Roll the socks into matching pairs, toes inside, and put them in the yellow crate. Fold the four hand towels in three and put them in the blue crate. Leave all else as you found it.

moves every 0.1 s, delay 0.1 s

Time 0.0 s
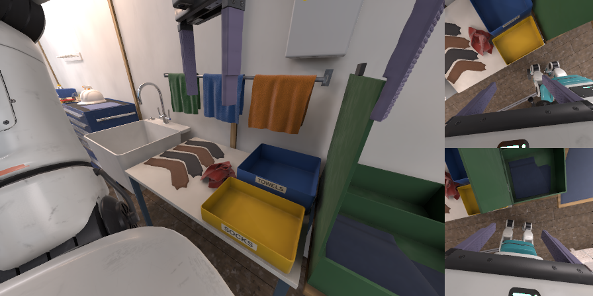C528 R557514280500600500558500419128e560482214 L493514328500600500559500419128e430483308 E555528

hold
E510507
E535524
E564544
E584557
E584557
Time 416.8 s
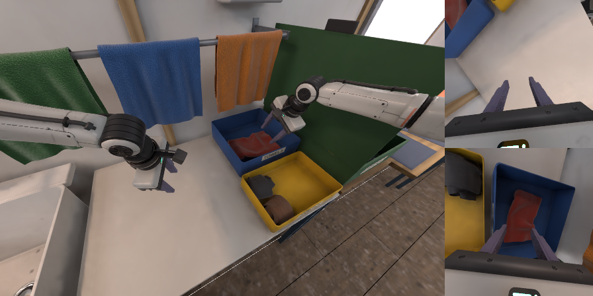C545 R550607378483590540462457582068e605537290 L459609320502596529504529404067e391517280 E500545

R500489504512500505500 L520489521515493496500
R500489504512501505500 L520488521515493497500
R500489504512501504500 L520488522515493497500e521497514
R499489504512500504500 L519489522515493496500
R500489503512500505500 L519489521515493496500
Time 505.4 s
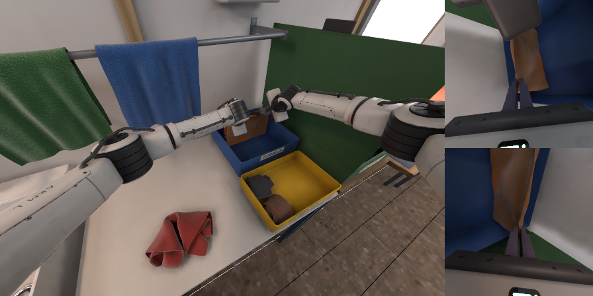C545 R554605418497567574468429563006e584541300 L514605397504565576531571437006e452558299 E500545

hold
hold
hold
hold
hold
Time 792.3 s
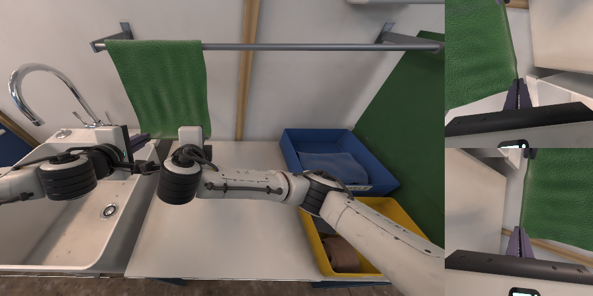C545 R483583344499547589500411547003e554578292 L436585346499546589499589454004e370538256 E500545

R506506490488501499500 L503505489487501499500
R504506489488501500500e497493504 L503505488487501500500
R504506487488500500500e511464520 L504505486488501500500
R508507486489501500500e516460521 L505506484489501500500
R511508484488501500500e512474512 L507507482489500500500
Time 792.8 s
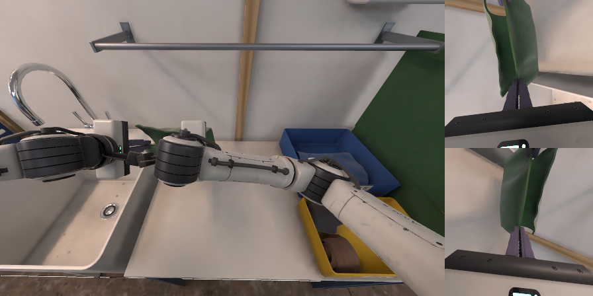C545 R486586337500565576499424565003e554572296 L438587338501566575499575434004e370534256 E500545

R510509482487501500500e510481508 L507507481488500501500
R510509481487501500500e509483506 L506507480487500501500
R510509481487501500500e510488504 L506507480487499500500
R510509481487500500500e509493502 L507508480487500500500
R510509482487500500500e509496501 L506508480488500501500
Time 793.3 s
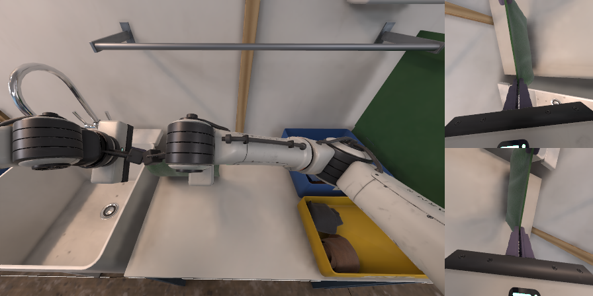C545 R491591327500581559500441581003e560561300 L443591327501581558499558419004e372530259 E500545

R511510479487501499500e509496501 L507509478488499501500
R513510476487501499500e511492502 L509509475487499501500
R514510474488500500500e515488502 L510510474487500501500
R514510473487500500500e516487502 L510510473488500500500
R513510473487501500500e517484502 L509510472488499500500
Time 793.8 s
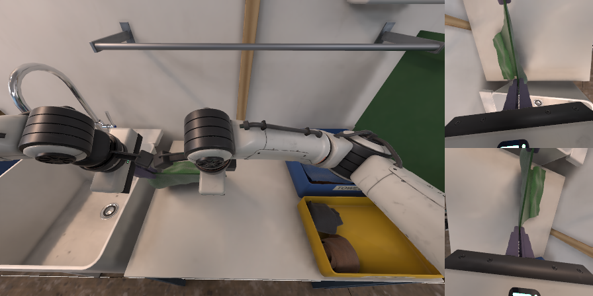C545 R497596314500592539500461592003e566557301 L448596314501592538498538408004e376527265 E500545

R513510472487501499500e515486501 L510510473487499501500
R514509474488500499500e516487500 L510509474488500501500
R514508476489500500500e515488499 L509508476490500500500
R513507477490501500500e516488499 L509507477490500500500
R513506478490501499500e514489499 L509506478490500501500e511496512
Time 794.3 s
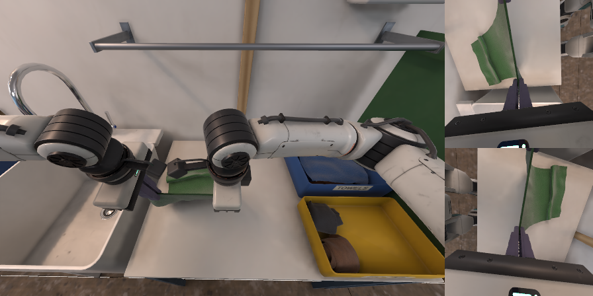C545 R503600299500598518500482598003e575550302 L454601300501598518498518402004e380526272 E500545

R513506477490500499500e513490498 L509506478490499501500
R513507477490500499500e512496497 L509506478491499500500
R510506483493500499500e509500498 L506505483493500500500
R505503493e503502499 L502503492
Re501500500
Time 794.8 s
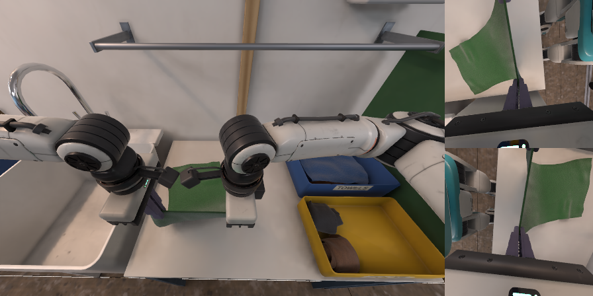C545 R508603289500600504500496600003e581546301 L459603289501600504498504400004e385525277 E500545

hold
hold
hold
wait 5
R504491509503500499500e502490500 L500491509503499501500
R506482517506500499500e506473500 L502481518506499501500
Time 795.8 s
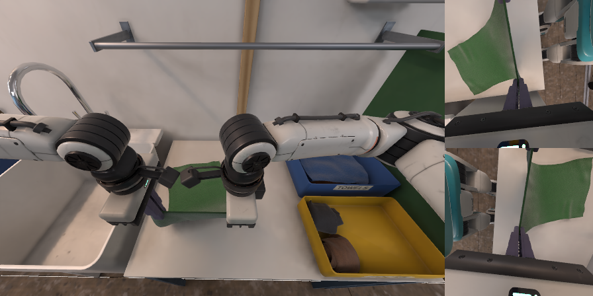C545 R509603289500600503500497600003e581546301 L460603289501600503498503400004e385525277 E500545

R507479520507500499500e507471499 L503478520508500500500e502493500
R507478520507500499500 L503479520508500500500e503490499
R506478520507501499500 L502478521508499500500
R507478520508501499500 L503477521508500500500
R507478521508500499500e506479496 L503478520508500501500
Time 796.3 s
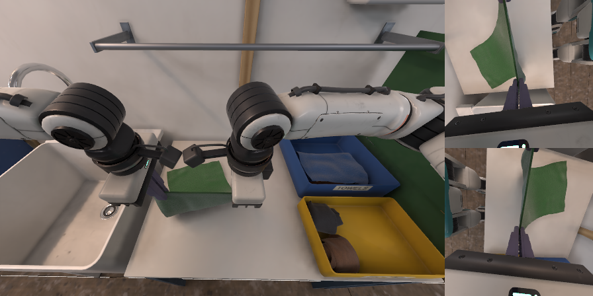C545 R511592298500599515501485599003e584535300 L462592299501599516499516401004e387519277 E500545

R507478521508500499500e507472494 L503478521508499501500
R508477521509500499500e506476494 L504477522509499500500
R509477522510500499500e507482494 L504476522510500500500
R509477523510500499500 L505476522510500500500
R509477523510501499500 L505477523510499500500
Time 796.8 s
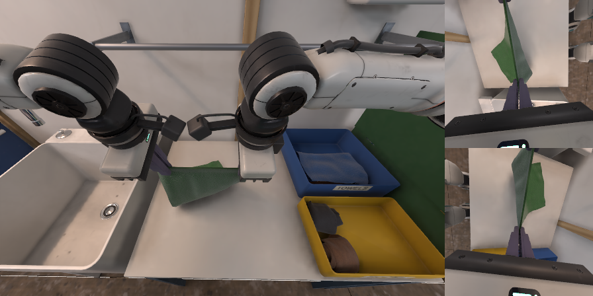C545 R514579309500595530500470595003e588523298 L465579310501595531498531405004e390514278 E500545

R509476523510501499500 L505477523510499500500
R509476523510500499500 L505476523510500500500
R509476523510500499500 L505476523510500500500
R510476523510501499500 L505476523510499500500
R510477523510501499500 L505476523510499500500e508488499
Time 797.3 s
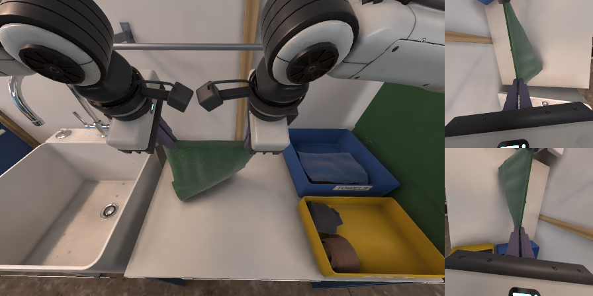C545 R518566321500589546500454589003e592518295 L468567321502589546498546411004e393509278 E500545

R510477523510501499500 L505476523510499500500
R510476522510501499500 L505476522510499500500
R509477522510500499500 L505477521510500500500
R509478521510500499500 L505477521511500501500
R510478521510501500500 L505477521511499500500
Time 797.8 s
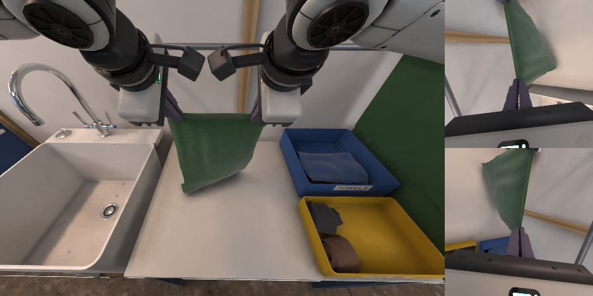C545 R522553332500579561500439579003e595514292 L472554333502580560499561420004e397504279 E500545

R510477521510501500500 L505478521510499500500
R509477521510501499500 L505478521510499500500
R509477521510501499500e506493494 L505477520510499500500
R509478521511500499500 L505477520510500500500
R509477520511500500500 L505477521511500500500
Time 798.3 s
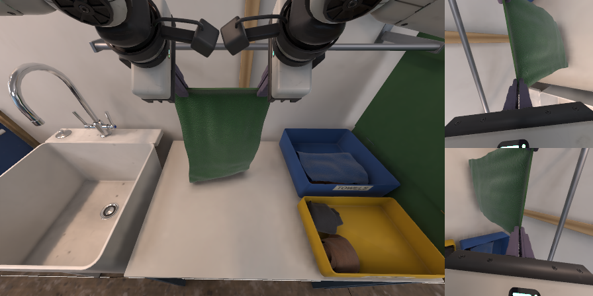C545 R525543342501569572500428569003e598511289 L476543342501569572499572431004e402501280 E500545

R509479519509501500500 L505479520510499500500
R507487513506501500500 L502486512506499500500
R504495506 L499494505
hold
R502499501501501499500
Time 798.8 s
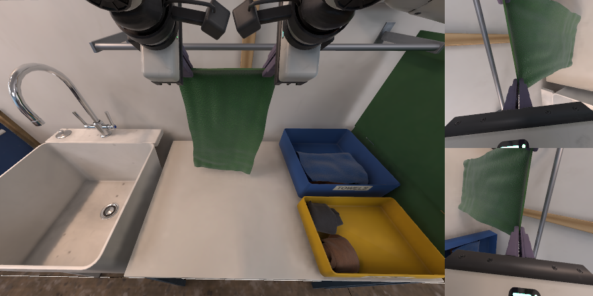C545 R528533350500559581500419559003e601511287 L479534350501559581499581441004e404499281 E500545

hold
hold
hold
hold
hold
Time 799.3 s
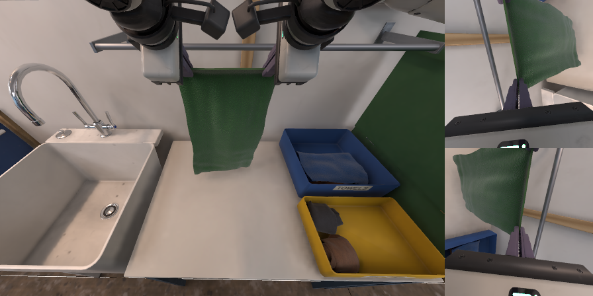C545 R528533350500558581500419558003e600511287 L479534350501559581499581441004e404499281 E500545

hold
hold
hold
hold
hold
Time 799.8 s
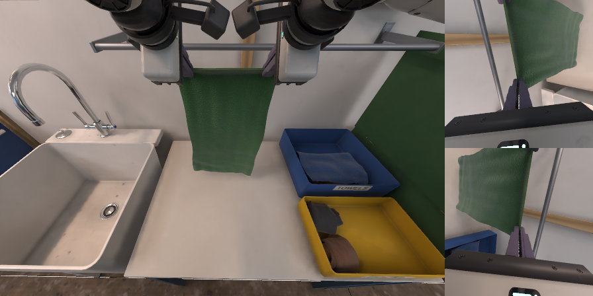C545 R528533350500558581500419558003e601511287 L479534350501559581499581441004e404499281 E500545

hold
hold
hold
hold
hold
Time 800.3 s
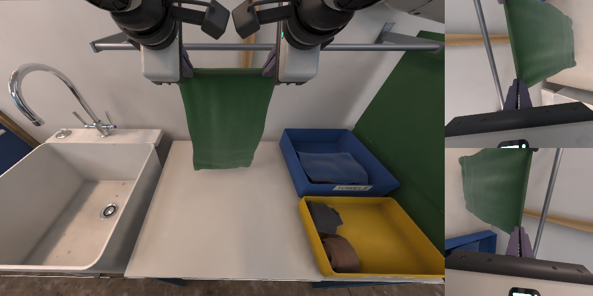C545 R528533350500558581500419558003e601511287 L479534350501559581499581441004e404499281 E500545

hold
hold
hold
hold
hold
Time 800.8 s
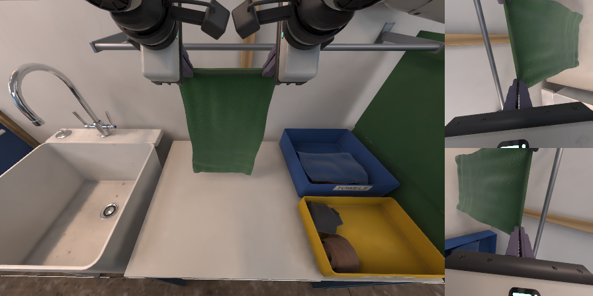C545 R528533350500558581500419558003e601511287 L479534350501559581499581441004e404499281 E500545

hold
hold
hold
hold
hold
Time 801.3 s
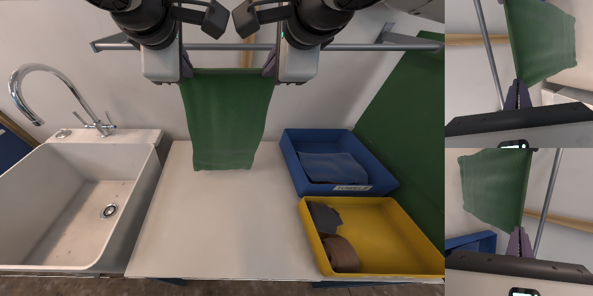C545 R528533350500558581500419558003e600511287 L479534350501559581499581441004e404499281 E500545

hold
hold
hold
hold
hold
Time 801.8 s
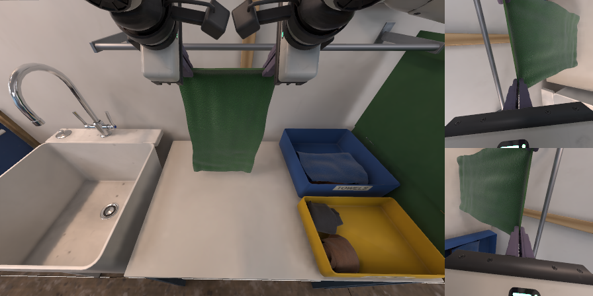C545 R528533350500558581500419558003e600511287 L479534350501559581499581441004e404499281 E500545

hold
hold
hold
hold
hold
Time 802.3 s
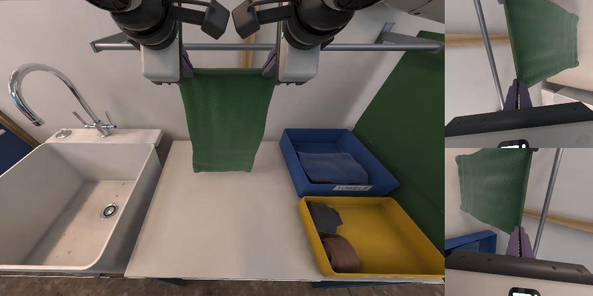C545 R528533350500558581500419558003e600511287 L479534350501559581499581441004e404499281 E500545

hold
hold
hold
hold
hold
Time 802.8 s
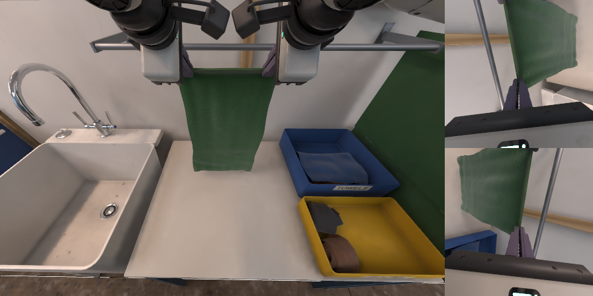C545 R528533350500558581500419558003e600511287 L479534350501559581499581441004e404499281 E500545

hold
hold
hold
hold
hold
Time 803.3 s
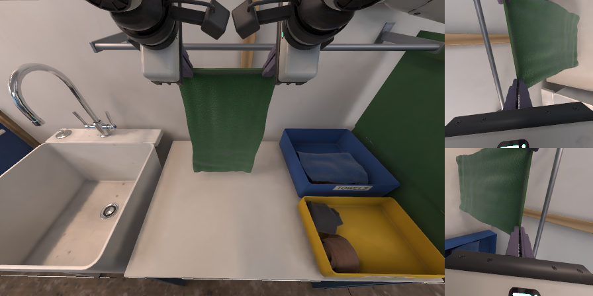C545 R528533350500558581500419558003e600511287 L479534350501559581499581441004e404499281 E500545

hold
hold
hold
R502503509501501500500 L499505508502499500500
R501507516502501500500 L500510516503499500500e501505504
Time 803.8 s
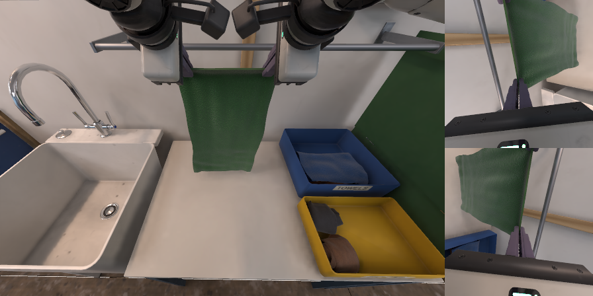C545 R528533350500558581500419558003e600511287 L479534350501559581499581441004e404499281 E500545

R500509519503500500500 L500512519503500500500e501506504
R500507516503500499500 L500511516503500500500
R500507508 L500510508
R500507501 L500509501
R501507497500500500500 L499508497499500500500
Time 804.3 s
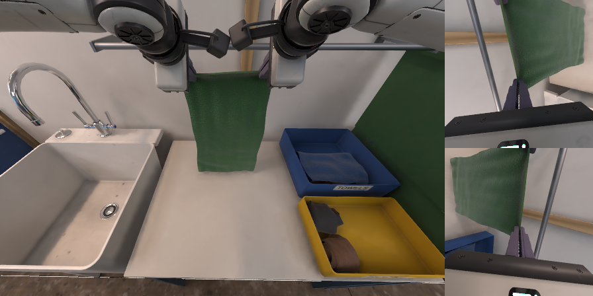C545 R528537357501556583499417556003e600514289 L479539357501556583499583444004e405502283 E500545

R501508495 L499508495
R500507490497500500500 L499507490497500500500
R500506485495501500500 L499506485496500500500
R500504482495501500500 L499504482495500500500
R500504481495500500500 L499505481495499500500
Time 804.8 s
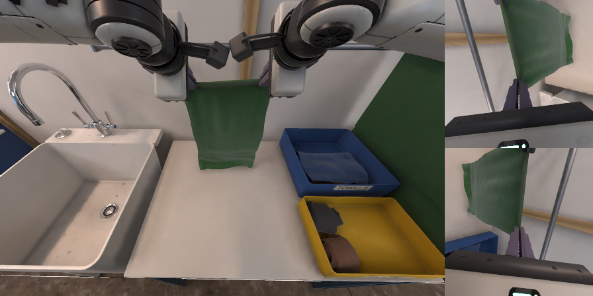C545 R528541352501560580500420560003e600515289 L479543352502559581499581441004e404503283 E500545

R501505481495500500500e502495497 L499505482495499500500
R501506482494500500500e501496498 L500506482494500500500
R500511482493500500500e500498499 L499511482493500500500
R500517482492501500500 L499516482492500501500
R501519482492501500500 L499519482492500501500
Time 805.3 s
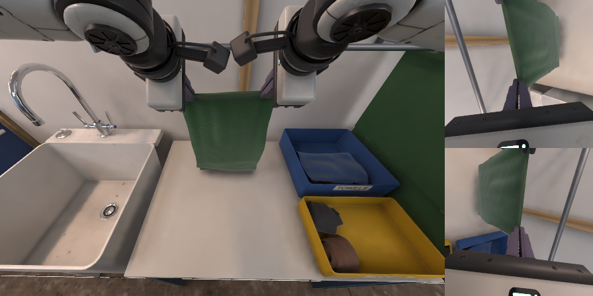C545 R528545342500568574500426568003e601513288 L479547342501567574499574433004e403502282 E500545

R500519482492500500500 L499520482492500500500
R500520482491500500500 L499520481491500500500e499501500
R500521481490500500500 L499521481491500501500
R501522480490500500500 L499521481491500501500
R501522481491501500500 L499522480490500500500
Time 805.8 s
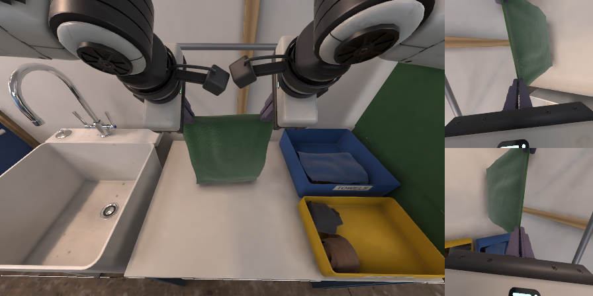C545 R527556332500578562500438578003e601516289 L479558332501578563499563422004e403504283 E500545

R500521481491501500500 L499521480490500500500
R500521480490500499500 L499521481490500500500
R501522480490500500500 L499522481490500501500
R501523480490500500500 L499522480491500501500
R501523480490500500500 L499522480491499500500
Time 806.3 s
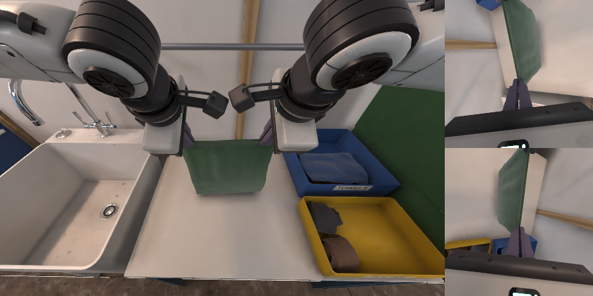C545 R528568321501588548500452588003e601520290 L479570321501588548498548412004e403508285 E500545

R500522480491500500500 L499522480491499500500
R500522481491500500500 L499523480490500501500
R501523480490500500500 L499522481490500501500e502507504
R501523480490500500500 L499522480490500500500e500507503
R500522480490500500500 L499522480491500500500
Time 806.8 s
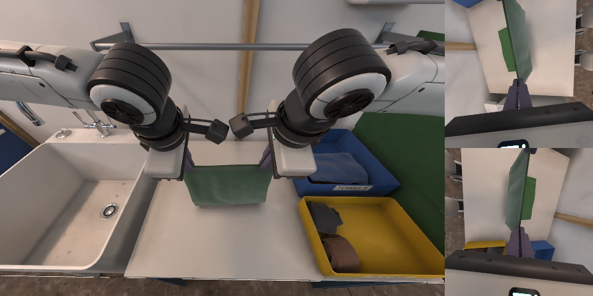C545 R528579311500594534500466594003e602526291 L479581311500594533499533406004e403512288 E500545

R500522481491500499500 L498522481491500500500
R501521482492500499500 L499521482492500501500
R500520481492500500500 L499520482492500501500
R501520481491501500500e501509500 L499520482492500500500
R501520482491501500500 L499520482491500500500
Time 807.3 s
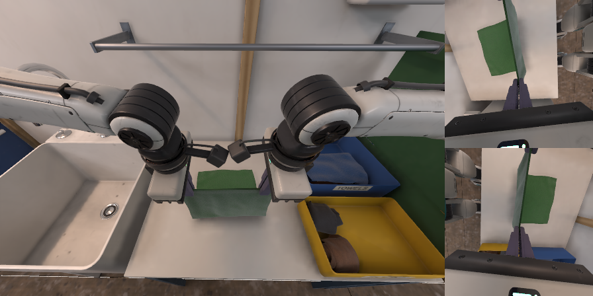C545 R527592299501599516500484599003e602533292 L478594299500599516499516401004e404518290 E500545

R500520483492500500500 L498520482491500500500
R501521482492500500500 L499520482492500500500
R501519482492500500500 L499519483493500501500
R501511489 L499511490495500501500e501503502
R501504496
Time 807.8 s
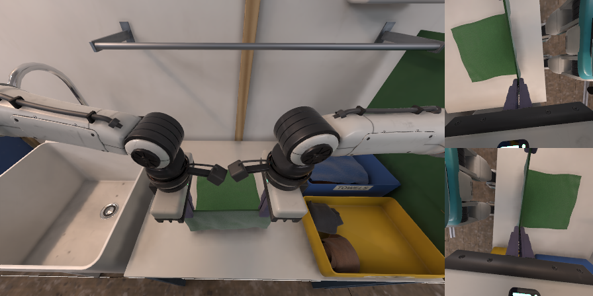C545 R528602289500600501501499600003e602538292 L478605289500600501499501400004e404525292 E500545

R500501499499500499500
hold
hold
hold
hold
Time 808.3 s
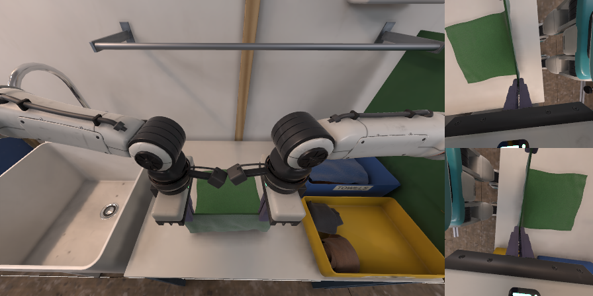C545 R527603288501600499501501600003e602539292 L478606289500600499499499400004e404525292 E500545

hold
hold
hold
hold
hold
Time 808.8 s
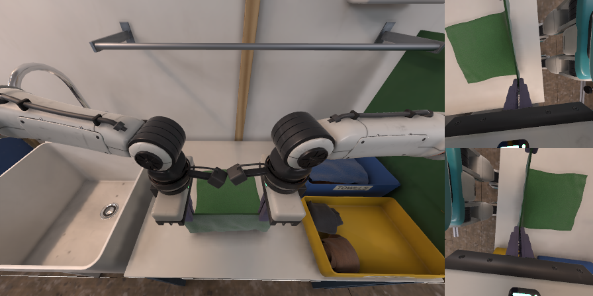C545 R527603288501600499501501600003e602539292 L478606289500600499499499400004e404525292 E500545

hold
R503511500496500500500 L500511499496500500500
R504521500492500500500 L502521498493500500500
R505525501491500500500 L503524497491500500500
R505525501491500500500 L502523498491500501500
R504523504492500500500 L502521501492500501500
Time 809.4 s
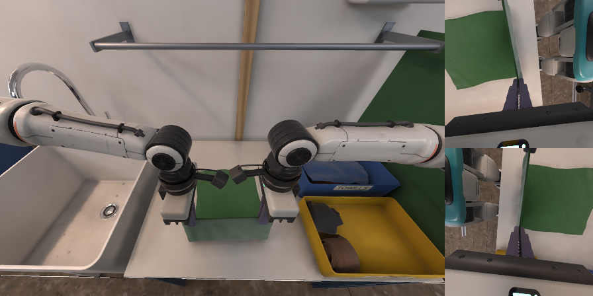C545 R529612288500599488501512599003e603544291 L479614287500599488499488401004e405531293 E500545

R504521508494500500500 L502519505494500500500
R504521509494500500500 L501519507494500500500
R504520509494500499500 L501519507494500500500
R504520510494500499500 L502519507494500500500
R504521510494500500500 L502519508495500500500
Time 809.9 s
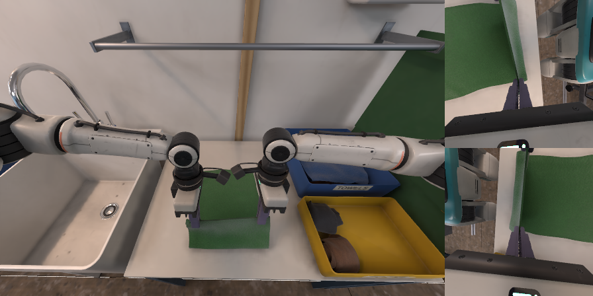C545 R530623292500597475501525597003e603551291 L481624290500597475499475403004e408539295 E500545

R503521512494500500500 L501520510494501501500
R503522514494500500500e491507504 L501521512494500501500e511512503
R504522515494499500500 L501521513494500500500e511511503
R503521515494499500500 L501519513494500500500
R503517512495500499500 L500516511495500500500
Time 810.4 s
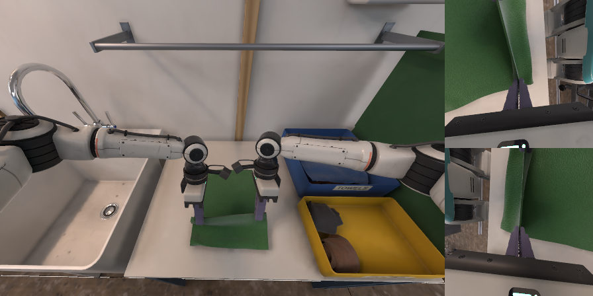C545 R531635299500593463500537593003e599556292 L482635295500593464499464407004e414547297 E500545

R503513510497500499500 L499512509497500500500
R502512509498500500500 L499510507497500501500
R502511508498500500500 L500510507497500501500
R502507506
hold
